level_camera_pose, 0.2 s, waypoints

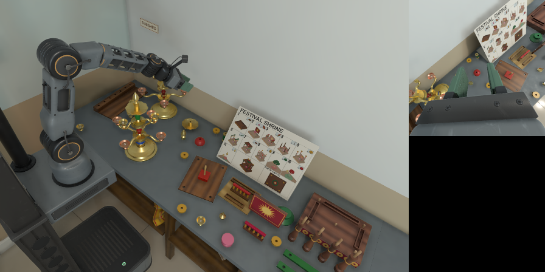R -13 667 987, 78 57 26, 32 0 -95, 40. Base. Camera 1879, 7 70 71, 100 -9 0
R497667497578557526532500405040 B500500500

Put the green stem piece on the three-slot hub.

B552497423
